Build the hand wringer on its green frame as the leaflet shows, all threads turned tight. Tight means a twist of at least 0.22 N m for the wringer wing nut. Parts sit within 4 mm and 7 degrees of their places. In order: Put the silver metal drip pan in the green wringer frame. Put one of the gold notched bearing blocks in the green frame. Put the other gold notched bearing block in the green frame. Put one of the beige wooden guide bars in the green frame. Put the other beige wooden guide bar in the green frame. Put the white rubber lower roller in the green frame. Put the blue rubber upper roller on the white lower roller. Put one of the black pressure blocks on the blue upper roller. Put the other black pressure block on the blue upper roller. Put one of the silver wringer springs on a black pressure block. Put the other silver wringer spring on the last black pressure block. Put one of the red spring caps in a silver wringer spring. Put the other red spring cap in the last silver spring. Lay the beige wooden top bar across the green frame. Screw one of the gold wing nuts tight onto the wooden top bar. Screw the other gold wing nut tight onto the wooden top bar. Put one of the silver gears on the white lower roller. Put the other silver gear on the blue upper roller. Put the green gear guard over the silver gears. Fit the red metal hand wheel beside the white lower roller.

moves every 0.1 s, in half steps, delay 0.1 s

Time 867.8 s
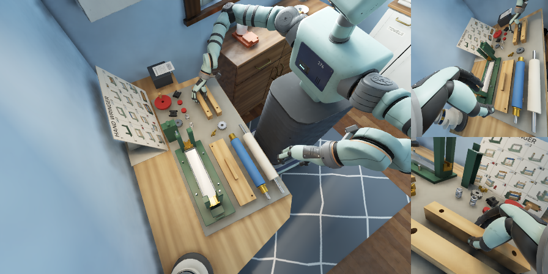C563 R482708411517592464409501458021t513523604i518557605m503557605e522652505 L556640299500600500596500473041t513488605i518434606m503435605e650613286

R503494501
R501486502
R501472502t503527489
R501462502
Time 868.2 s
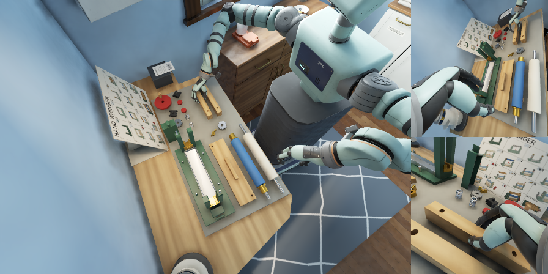C563 R482707411518591464409501458020t513524604i517556605m503557605e522651505 L556640299500600500596500473041t513488605i518434606m503435605e650613286

R503458501
R503462501
R501476502
hold
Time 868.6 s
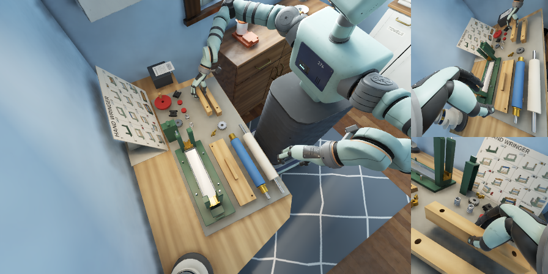C563 R482698411517592464409500458020t513524604i517556605m503557605e522646506 L556640299500600500596500473041t513488605i518434606m503435605e650613286

hold
hold
hold
R520494470498500501500
R539488439
